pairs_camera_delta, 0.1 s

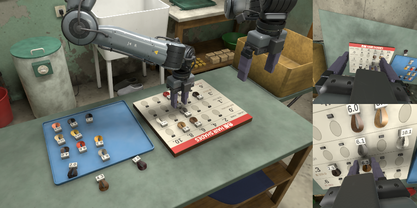R 89 -7 994, -1 78 62, -86 31 -40, 38. L 290 -94 730, -1 78 62, -90 27 -35, 94. Base. Camera 1461, 1 -78 -62

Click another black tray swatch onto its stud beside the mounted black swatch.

R: position x=-15 y=-11 z=-12 rotation rx=+0.0 ry=+0.4 rz=+0.3 | L: position x=+0 y=+0 z=+0 | base forward=+0 left=+0 turn_left=+0.0
